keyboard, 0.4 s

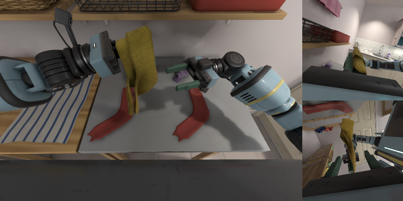R 76 273 271, -95 0 -31, 31 1 -95, 70. L -21 150 278, 93 -18 31, 31 -3 -95, 3. Base. Head 0 56. Camera 469, 0 83 56, 100 0 0

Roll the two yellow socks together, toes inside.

R> f1 L> r28 s1 z3
